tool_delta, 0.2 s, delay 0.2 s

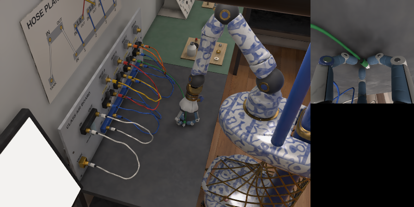R 126 1225 1032, -20 96 -21, 23 -17 -96, 27, tips 0 -21 132, 18 11 132, -19 11 133. Base. Camera 2029, -1 72 69, 100 1 0

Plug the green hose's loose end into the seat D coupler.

R500500500500500500497t500502501i498498500m503499500 B500500500
